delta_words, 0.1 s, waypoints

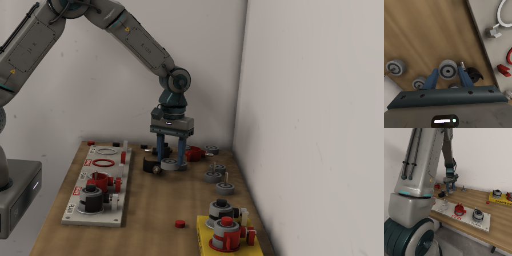R -20 482 1545, 2 100 1, -93 2 37, 49. Camera 543, 2 24 97, 100 -8 0

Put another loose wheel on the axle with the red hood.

R left 23 up 10 near 22 cw 5 tipleft 1 close 6
